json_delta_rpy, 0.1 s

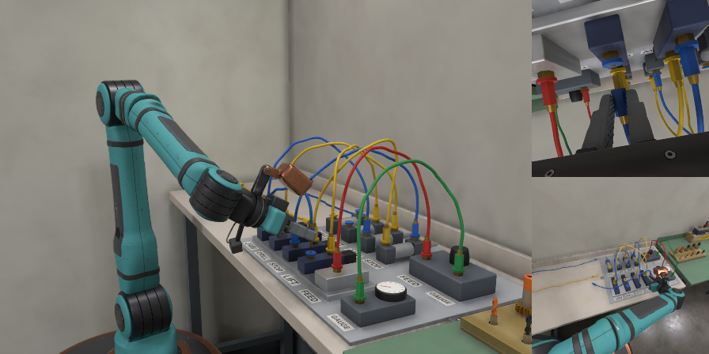R 512 -316 108, 81 35 -48, -40 92 -1, 15. Camera 443 -1340 453, -2 98 -21, 100 1 -2

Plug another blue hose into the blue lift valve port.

{"arm": {"position": {"x": -0.2, "y": -0.1, "z": -1.7}, "rotation": {"roll": 0.3, "pitch": -0.1, "yaw": -0.3}, "grip": 0.00}}
